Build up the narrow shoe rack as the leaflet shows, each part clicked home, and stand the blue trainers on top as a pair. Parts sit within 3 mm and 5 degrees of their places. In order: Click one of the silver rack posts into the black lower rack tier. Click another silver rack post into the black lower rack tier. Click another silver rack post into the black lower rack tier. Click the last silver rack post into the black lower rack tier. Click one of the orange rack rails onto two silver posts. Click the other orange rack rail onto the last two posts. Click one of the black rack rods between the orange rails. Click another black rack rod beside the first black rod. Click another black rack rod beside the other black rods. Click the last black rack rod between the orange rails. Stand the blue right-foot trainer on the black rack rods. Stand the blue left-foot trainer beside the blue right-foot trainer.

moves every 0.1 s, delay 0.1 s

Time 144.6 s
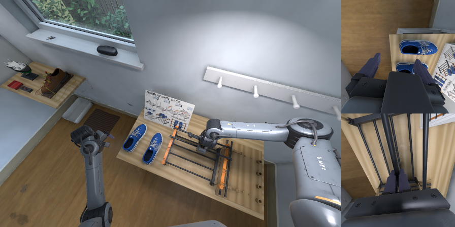C563 R550695282500600500535500593011e616592274 L401682284500600500552500585094e430650202

R501514500
R501515500
R500512500
R500512500
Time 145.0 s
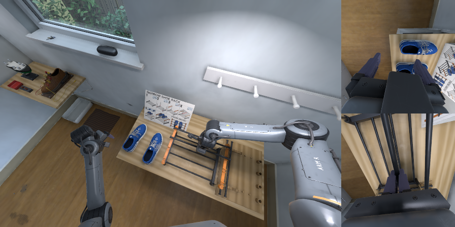C563 R550701282500600500536500593011e615595274 L401682284500600500552500585094e430650202

R500514500
R500512500
R500510500
R501511499
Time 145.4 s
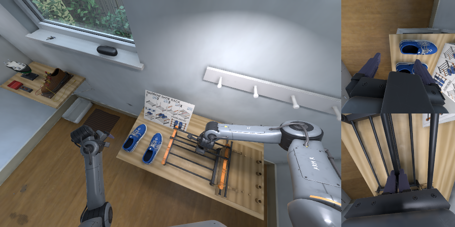C563 R550704282500600500535500594011e614597273 L401683284500600500552500585094e430650202

R501509499
R501502499
R501496499
R501495499
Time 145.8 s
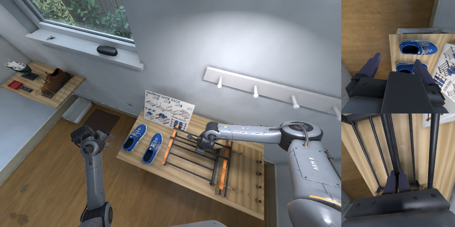C563 R550704282500600500536500593011e614597273 L401683284500600500552500585094e430650202

R501495500
hold
hold
hold
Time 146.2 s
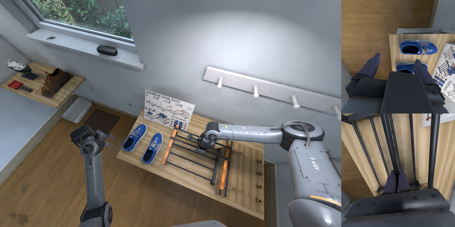C563 R550703282500600501536500593011e614597273 L401682284500600500552500585094e430650202

R500498501500500500519
hold
hold
R500498500
hold
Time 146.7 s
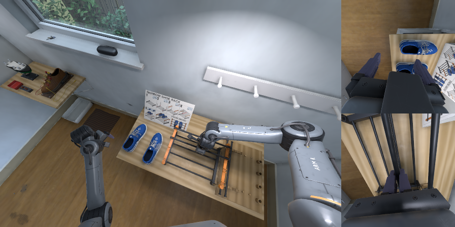C563 R550703282500600501535499594027e614596273 L401682284500600500552500585094e430650202

hold
R502493499
R504477498
R513470495500502500500
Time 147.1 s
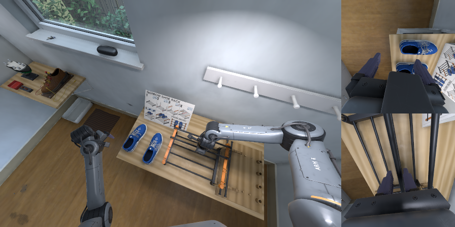C563 R551700281500600501536500593030e616594273 L401682284500600500552500585094e430650202

R529478489500507500500
R537489484500512500500
R534496485500515501500
R528499489500517501500
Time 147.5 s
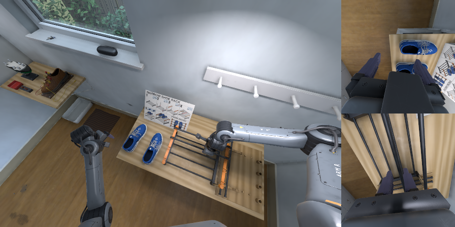C563 R563692276499600501547499588030e630588263 L401683284500600500552500585094e430650202

R526500490500518501500
R526500489500519501500
R526500489500519501500
R526500490500518502500
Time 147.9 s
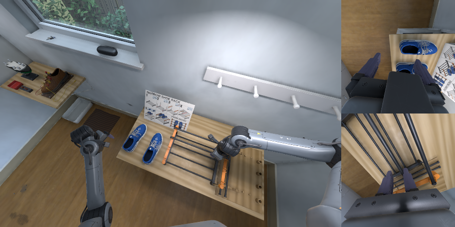C563 R575692272498600501570500571030e639585251 L401682284500600500552500585094e430650202

R526500490500518502500
R526500490500518501500
R526500489499518501500
R525500489499518502500
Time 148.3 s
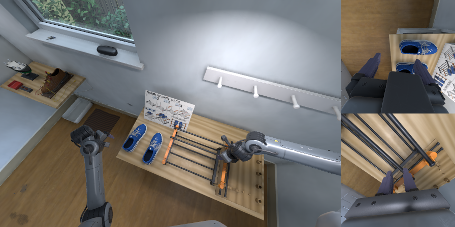C563 R587692267496600502587502549030e646580238 L401682284500600500552500585094e430650202

R526501489500518502500
R526502489500518501500
R526502490499519501500
R526503490499519502500
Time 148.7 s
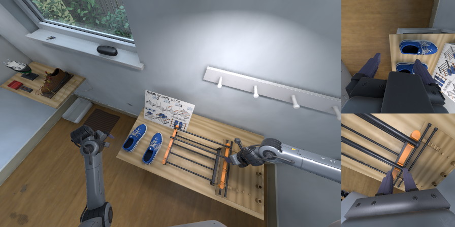C563 R598692262495600502597505522030e651574227 L401682284500600500552500585094e430650202

R526506489499518502500
R525509489499518501500
R523511490499518501500
R522514491499518502500
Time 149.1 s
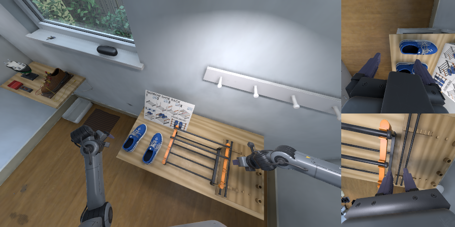C563 R609695258493600503600507494030e652571220 L401682284500600500552500585094e430650202

R521518492499518502500
R518527492499516501500
R514540494500510500500
R509549496500505500500
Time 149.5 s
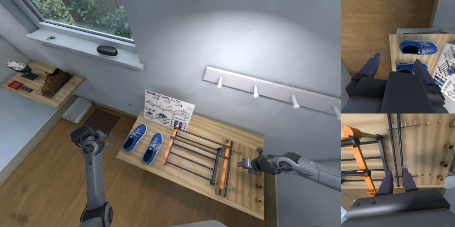C563 R618706254491600503595509469030e651574223 L401682284500600500552500585094e430650202

R502551499e488533533
R497545501
R497535503
R498524499
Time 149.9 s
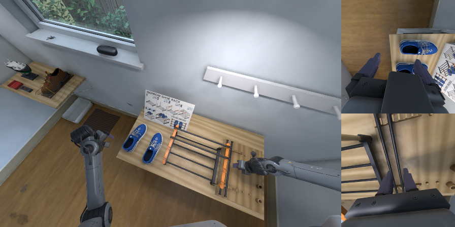C563 R619728254491600503594509466030e646588236 L401682284500600500552500585094e430650202

R499511500
hold
hold
hold
